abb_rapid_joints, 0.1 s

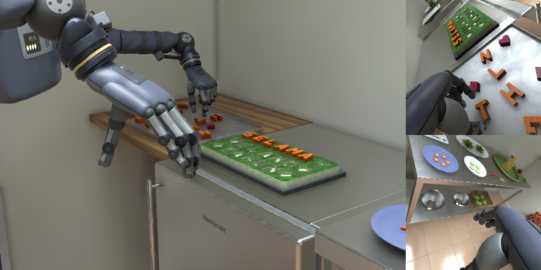R joints -6 104 2 122 75 -49 43, 473 -386 252, 0 0 -100, 100 0 0, 96, tips 15 -12 123, 21 106 124, 4 106 125, -13 107 122, -28 104 102. L joints -29 60 37 71 101 -79 -84, 316 623 47, 0 0 -100, -73 69 0, 26, tips 15 -19 125, 15 -75 125, 6 -43 74, -9 -41 66, -21 -39 59. Torso joints 773. Base. Camera 696 -1068 510, -20 93 -30, 98 21 -2
T_ROB_R: MoveAbsJ [-5.9,103.9,1.9,121.7,75.1,-49.4,42.9], vmax, fine, tool0;
T_ROB_R: g_MoveTo 96.0;
T_ROB_R: Set_thumb [14.9,-12.0,123.1];
T_ROB_R: Set_index [21.1,105.7,124.2];
T_ROB_R: Set_middle [3.9,106.3,125.3];
T_ROB_R: Set_ring [-12.5,106.7,121.6];
T_ROB_R: Set_little [-28.2,104.4,102.2];
T_ROB_L: MoveAbsJ [-29.5,59.8,36.5,70.9,101.4,-78.6,-83.6], vmax, fine, tool0;
T_ROB_L: g_MoveTo 25.5;
T_ROB_L: Set_thumb [14.9,-18.7,124.6];
T_ROB_L: Set_index [14.8,-75.1,125.3];
T_ROB_L: Set_middle [6.3,-43.3,74.2];
T_ROB_L: Set_ring [-9.5,-40.5,65.5];
T_ROB_L: Set_little [-21.3,-38.7,59.4];
Set_torso [772.6];
Set_base [0.0,0.0,0.0];

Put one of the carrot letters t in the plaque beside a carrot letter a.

T_ROB_R: MoveAbsJ [-6.1,104.0,2.1,121.6,75.2,-49.3,43.0], vmax, fine, tool0;
T_ROB_L: MoveAbsJ [-27.8,59.3,34.4,69.4,101.1,-77.8,-85.0], vmax, fine, tool0;
T_ROB_L: g_MoveTo 28.2;
T_ROB_L: Set_thumb [14.9,-16.8,124.6];
T_ROB_L: Set_index [14.8,-76.7,125.3];
T_ROB_L: Set_middle [6.3,-43.4,74.4];
T_ROB_L: Set_ring [-9.5,-40.5,64.9];
T_ROB_L: Set_little [-21.2,-38.6,59.4];
Set_base [-0.2,0.0,0.0];
